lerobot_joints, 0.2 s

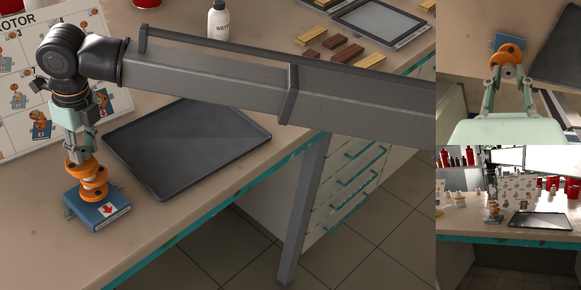R joints 49 97 250 250 0 -97 -154, 668 -724 1053, 0 0 -100, -97 -25 0, 29. Torso joints 669. Base. Camera 994 -50 1746, -53 -50 -69, -72 70 4
{"j1.pos": 49.5, "j2.pos": 97.3, "j3.pos": 250.2, "j4.pos": 250.2, "j5.pos": -0.1, "j6.pos": -97.4, "j7.pos": -154.0, "grip.pos": 30, "t1.pos": 668.8, "forward.pos": 0.0, "left.pos": 0.0, "turn_left.pos": 0.0}

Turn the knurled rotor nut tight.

{"j1.pos": 49.5, "j2.pos": 97.3, "j3.pos": 250.3, "j4.pos": 250.3, "j5.pos": -0.1, "j6.pos": -97.4, "j7.pos": -143.5, "grip.pos": 21, "t1.pos": 668.8, "forward.pos": -0.2, "left.pos": 0.0, "turn_left.pos": 0.0}
